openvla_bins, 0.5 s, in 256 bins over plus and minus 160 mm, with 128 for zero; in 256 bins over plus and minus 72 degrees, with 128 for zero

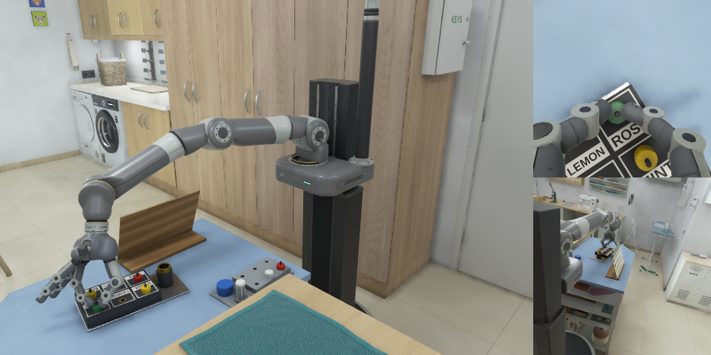R -453 321 1076, 0 100 -8, -100 0 -1, 11, tips 0 -24 175, 30 121 160, 0 10 176, -30 121 160. Base. Camera 737, -1 -94 -34

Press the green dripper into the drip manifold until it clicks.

128 132 129 128 128 128 0 128 130 127 128 119 134 128 127 127 128 119 134 128 128 128
